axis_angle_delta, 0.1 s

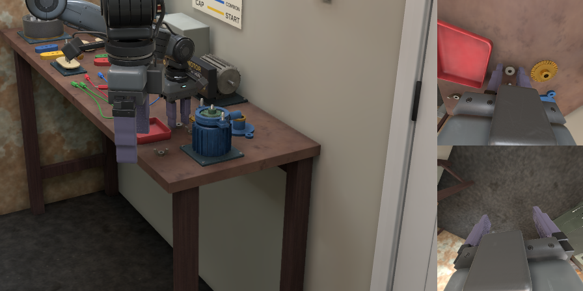R 363 -552 1175, 0 0 -100, 0 -100 0, 94. L 317 305 841, 0 1 -100, 74 67 0, 32. Base. Camera 557 -1520 1622, -6 90 -42, 100 8 1

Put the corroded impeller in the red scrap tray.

right position: 0.0 0.0 0.0
left position: 0.4 -0.6 3.7; rotation: 0.00 -0.01 1.00 4.3
base: 0.0 0.0 0.0
